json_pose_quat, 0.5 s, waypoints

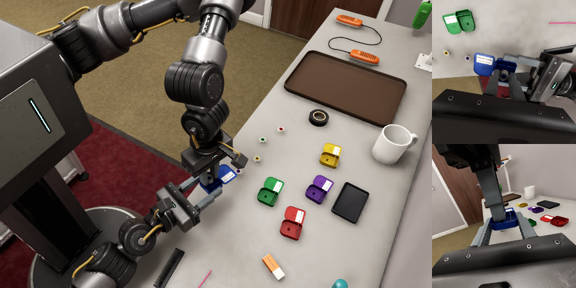R 449 227 120, 30 95 1, 95 -30 -1, 52. L 446 231 146, 0 0 -100, -31 -95 0, 21. Camera 704 -126 820, -34 52 -78, 84 53 -1
{"right": {"position": [0.449, 0.227, 0.120], "rotation": [0.421, -0.569, -0.414, -0.572], "gripper": 0.052}, "left": {"position": [0.446, 0.231, 0.146], "rotation": [0.001, -0.988, 0.155, -0.001], "gripper": 0.021}}

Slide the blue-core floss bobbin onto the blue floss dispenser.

{"right": {"gripper": 0.046}, "left": {"position": [0.446, 0.231, 0.142], "gripper": 0.031}}
